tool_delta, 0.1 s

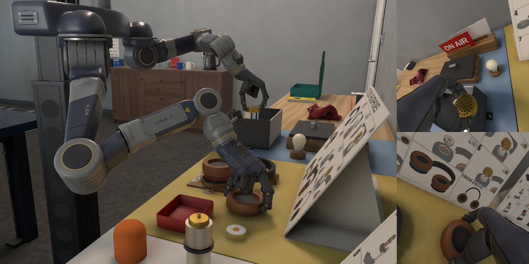R 116 347 711, 0 100 0, 78 0 -62, 88, tips 14 -7 124, 23 97 127, 6 95 127, -10 43 56, -22 42 51. L 195 216 1175, 0 100 -1, -98 0 -20, 44, tips 15 -17 124, 23 -76 125, 5 -77 125, -10 -43 56, -22 -42 51. Base. Camera 373, 0 26 97, 100 -1 0

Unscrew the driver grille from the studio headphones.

R500500500500500500502t500498500i500500500m500504500r500499500l500500500 L465476494500500500485t504458485i499522495m500522493r500501501l500500500
